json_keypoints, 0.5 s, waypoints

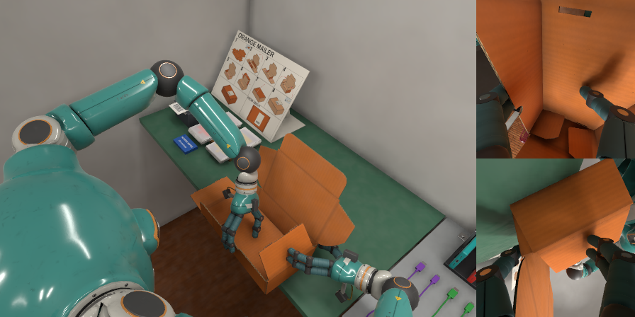R 496 -206 86, -20 93 -32, -91 -6 41, 98, tips 0 -59 145, 12 56 147, -12 57 147. L 404 -64 35, -29 -37 -88, 94 5 -33, 84, tips 0 47 145, 12 -54 147, -12 -55 147. Base. Camera 84 -443 840, 43 57 -70, 81 -59 2
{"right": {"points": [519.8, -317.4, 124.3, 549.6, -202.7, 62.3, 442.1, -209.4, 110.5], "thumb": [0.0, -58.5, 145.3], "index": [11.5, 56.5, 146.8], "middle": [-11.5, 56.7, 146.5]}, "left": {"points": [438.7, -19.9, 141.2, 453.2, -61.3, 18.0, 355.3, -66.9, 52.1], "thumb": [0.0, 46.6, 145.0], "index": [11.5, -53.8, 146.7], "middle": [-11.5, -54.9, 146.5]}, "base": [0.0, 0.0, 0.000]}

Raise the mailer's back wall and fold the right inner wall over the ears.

{"right": {"points": [501.8, -316.8, 123.3, 530.0, -203.7, 64.9, 436.3, -205.3, 106.0], "thumb": [0.0, -52.3, 146.1], "index": [11.5, 54.4, 147.8], "middle": [-11.5, 56.4, 146.2]}, "left": {"points": [440.3, -20.3, 128.0, 447.8, -61.5, 5.1, 355.4, -66.5, 41.3], "thumb": [0.0, 46.7, 146.0], "index": [11.5, -50.0, 147.4], "middle": [-11.5, -49.4, 147.4]}, "base": [-0.1, 0.0, 0.000]}
